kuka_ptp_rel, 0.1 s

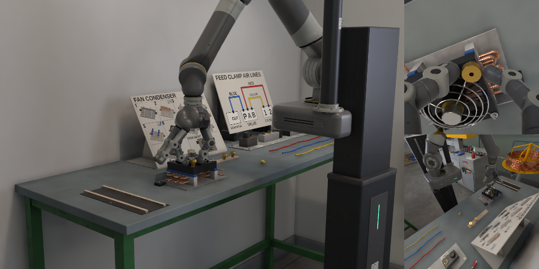R joints -62 29 -4 121 -5 35 -25, 294 385 97, 0 0 -100, 32 95 0, 29, tips 0 -27 175, 30 122 159, 0 25 178, -30 116 164. Torso joints 849. Base. Camera -866 1416 466, 72 -67 -18, -68 -73 0

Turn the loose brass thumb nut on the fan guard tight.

PTP_REL {A1 0.14, A2 0.03, A3 0.18, A4 -0.02, A5 -0.20, A6 -0.02, A7 -0.80}
GRIP(29.1)
